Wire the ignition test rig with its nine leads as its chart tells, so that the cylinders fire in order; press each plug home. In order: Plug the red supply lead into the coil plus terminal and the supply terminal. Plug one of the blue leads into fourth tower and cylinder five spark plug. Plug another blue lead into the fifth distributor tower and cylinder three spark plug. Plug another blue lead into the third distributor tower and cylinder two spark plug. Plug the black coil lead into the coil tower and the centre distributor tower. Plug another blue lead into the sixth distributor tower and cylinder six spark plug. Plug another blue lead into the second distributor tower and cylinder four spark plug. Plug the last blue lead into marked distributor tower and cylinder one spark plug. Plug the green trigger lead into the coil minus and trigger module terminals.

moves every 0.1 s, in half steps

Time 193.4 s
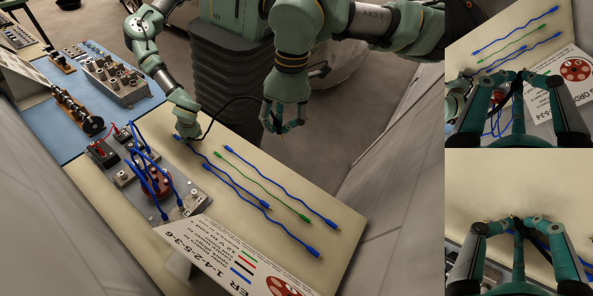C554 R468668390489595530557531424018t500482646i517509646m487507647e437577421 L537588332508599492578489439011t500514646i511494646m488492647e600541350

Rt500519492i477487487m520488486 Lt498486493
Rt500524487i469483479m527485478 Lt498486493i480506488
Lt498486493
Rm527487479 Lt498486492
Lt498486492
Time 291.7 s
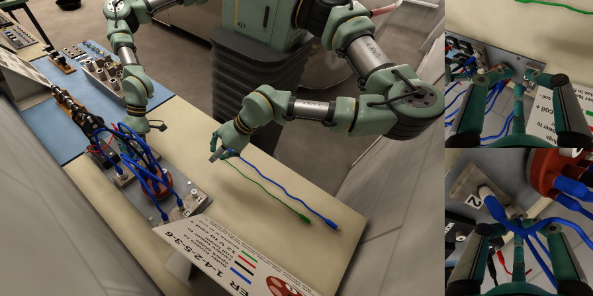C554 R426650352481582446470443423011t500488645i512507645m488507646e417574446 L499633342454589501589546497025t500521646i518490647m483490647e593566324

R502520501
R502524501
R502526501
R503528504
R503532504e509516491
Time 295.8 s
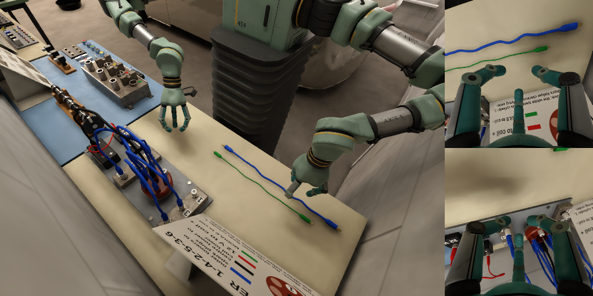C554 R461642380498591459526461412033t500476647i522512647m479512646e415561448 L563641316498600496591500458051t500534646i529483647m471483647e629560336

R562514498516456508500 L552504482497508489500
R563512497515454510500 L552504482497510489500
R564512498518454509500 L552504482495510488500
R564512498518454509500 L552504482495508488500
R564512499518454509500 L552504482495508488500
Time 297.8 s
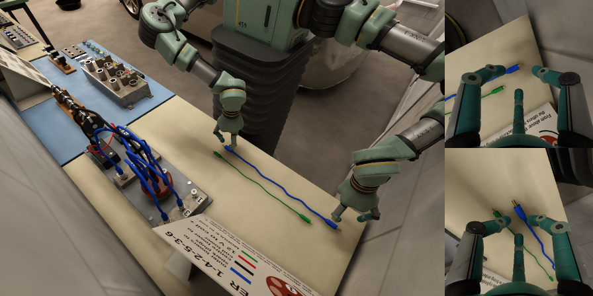C554 R511659377499600500598501478033t500476647i522512647m479512646e457564404 L599651302519597487580477444051t500534646i529483647m471483647e640561345

hold
hold
hold
hold
L498496504
hold
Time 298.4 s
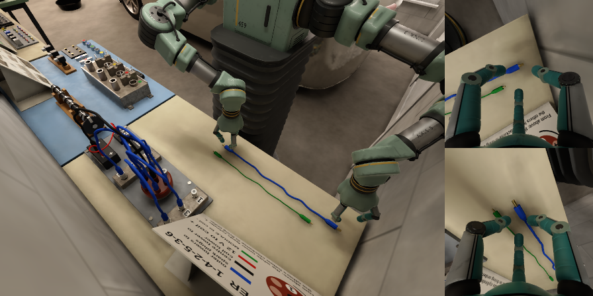C554 R511659377499600499598501478033t500476647i522512647m479512646e457564404 L599651302519597487580477444051t500534646i529483647m471483647e640561345

hold
hold
hold
R500520504501500498500
R498540504
R497556505
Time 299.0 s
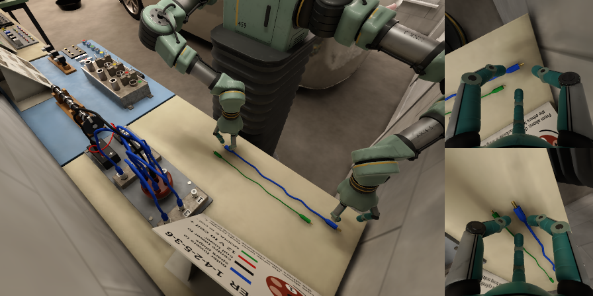C554 R511662377500600500598500478033t500476647i522512647m479512646e457566404 L599651302519597487580477444051t500534646i529483647m471483647e640561345

R498554504e499562511
R498550504e500570513
R500544504e499566515
R500528504e502544510
Re503520504
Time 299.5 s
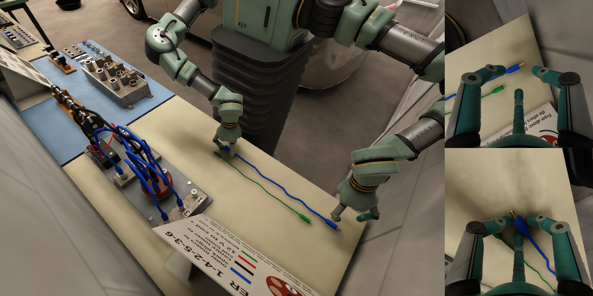C554 R510672377500600500598500478032t500476647i521512647m479512646e456578407 L599651302519597487580477444051t500534646i529483647m471483647e640561345

hold
Rt500504500i496498500m503498500
Rt500505500m504498500 L499498502
hold
R499504502t500505500i496498500m504498500
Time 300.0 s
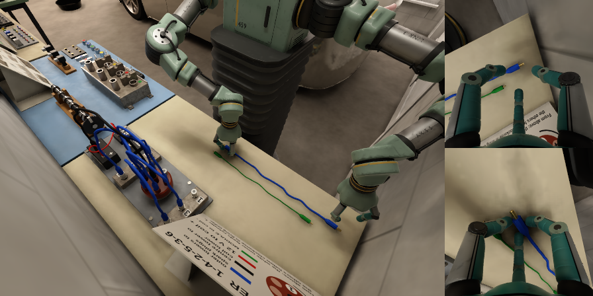C554 R510672378500600500598500478026t500479647i518511646m482511646e456578407 L599651302519597487580477444051t500534646i529483647m471483647e640561345

Rt500505500i496498500m504498500
Rt500505500i496498500m504498500
Rt500501500i499499500m501500500
Rt500509496i488493494m511494494
Rt500517491i478488487m521488487
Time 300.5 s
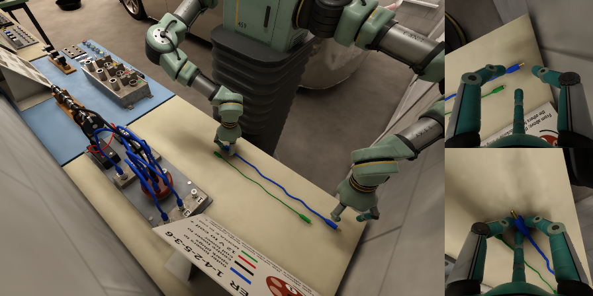C554 R510672378500600500598500478020t500482647i517509647m485509646e457578406 L599651302519597487580477444051t500534646i529483647m471483647e640561345

Rt500523486i471484479m527485480
Rt500518489i471485480m525489483
Rt500516491i472486481m519497489
Rt500514492i473483481m516502493
hold
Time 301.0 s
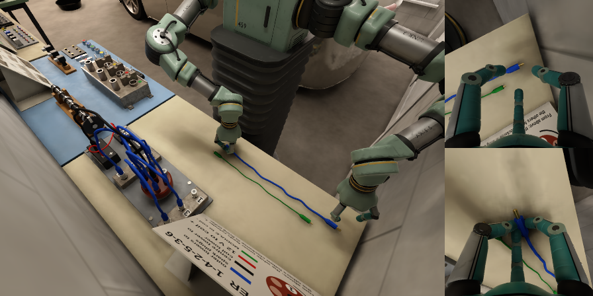C554 R510672378500600500598500478009t500489643i516510646m492499640e456579407 L599651302519597487580477444051t500534646i529483647m471483647e640561345

Ri473482481m517503493
hold
Ri473481480m518504492
R501480498498498499500
R505442491496496495500t501514492i473480479m518505492
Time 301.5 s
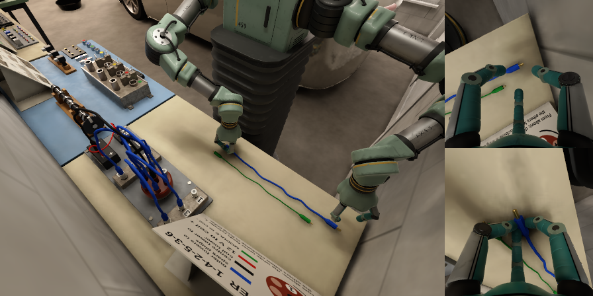C554 R510672377500600500598500478009t500489643i516510646m493500641e456578407 L599651302519597487580477444051t500534646i529483647m471483647e640561345

R509402482493494492500
R509380473489492487500t501513493i473479478m517506493
R508376468483488484500
R507378461481486481500
R506378458478484477500t501512493i471479477m517507493
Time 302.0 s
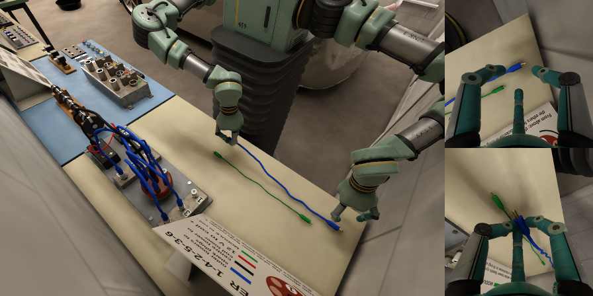C554 R512650371509599492598490485008t500490643i517510646m493501641e450564408 L599651302519597487580477444051t500534646i529483647m471483647e640561345

R505378455479484475500
R504380454477482475500t501511493m516508494 L491500509
R504380453477482475500 L475504518
R503384456478484477500t500514491i470484480m517492487 L460508529e476500476
R499388463480484478500 L451508533
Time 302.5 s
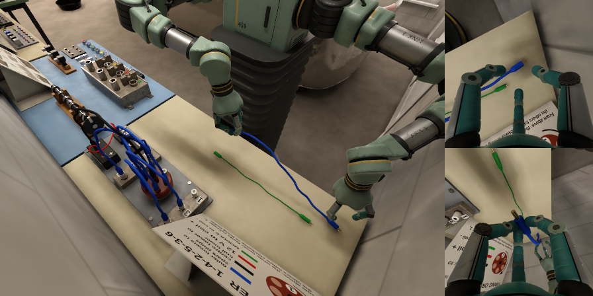C554 R514625360528594479596471501008t500490643i518510646m494502641e441556413 L596652304519597487580477444051t500534646i529483647m471483647e639562344

R489402474482486479500 L448508534
R477420488484488483500i472481481m517495489 L448510534
R463440506489492487500 L450510535
R452460522493494492500i474480481m518496489 L450510535
R440474536496498495500 L450510535
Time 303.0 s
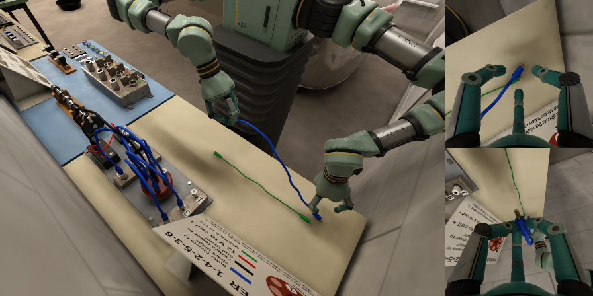C554 R509609358540587472592461512008t500490643i515512646m493499641e433553421 L585654310519597487580477444051t500534646i529483647m471483647e632563339

R432488548 L448510534
R440494545498500499500i474479481m518497489 L448510534502500501500
R461498531 L448512534
L458508528
L475504518
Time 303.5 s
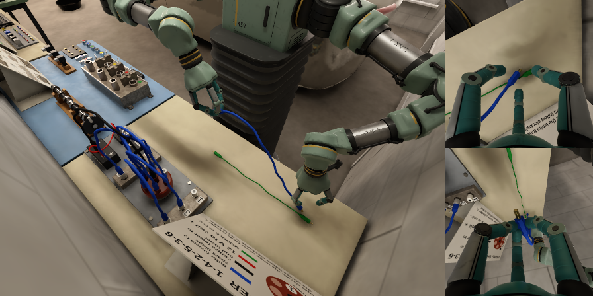C554 R499608365541586471591461512008t500490643i516511646m493499641e425553431 L574657317519597487580478444051t500534646i529483647m471483647e624565334

Ri474479480m518498489
hold
hold
Ri475478480
hold
